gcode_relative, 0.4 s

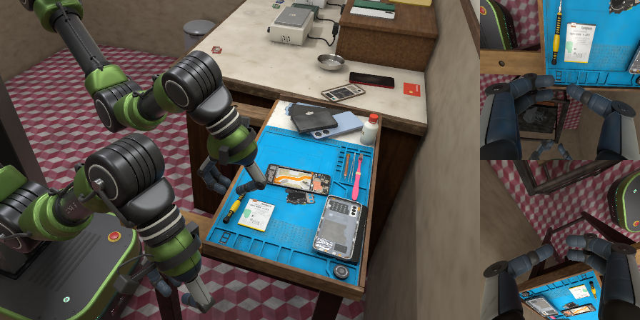R 683 -286 82, 0 0 -100, -94 35 0, 17, tips 0 -18 129, 12 16 130, -12 17 130. L 688 -66 107, 0 0 -100, 100 -5 0, 16, tips 0 17 130, 12 -16 131, -12 -16 131. Camera 864 -552 621, -24 73 -64, 94 33 2

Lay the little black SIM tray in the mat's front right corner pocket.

M2
